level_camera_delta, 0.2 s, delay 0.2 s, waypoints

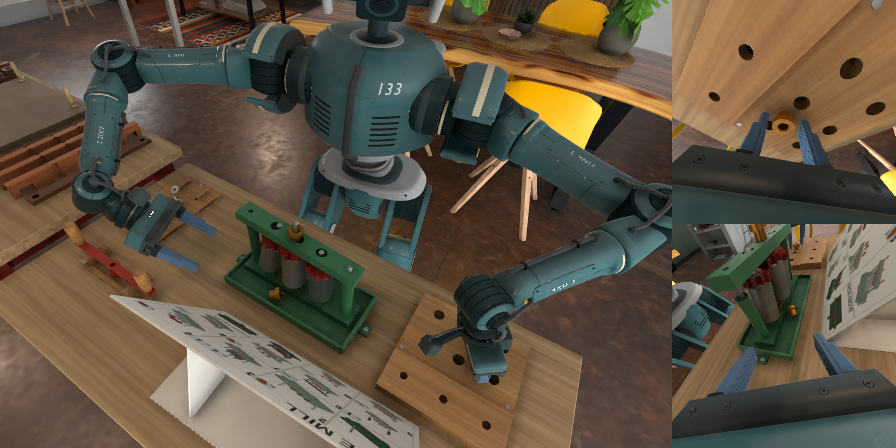R -240 559 467, 84 53 -12, -15 1 -99, 80. L 284 629 277, 28 96 0, -1 0 100, 41. Base. Camera 1475, 3 72 70, 100 -5 0

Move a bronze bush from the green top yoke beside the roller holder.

R501499500 L490470510500500500503 B500500500
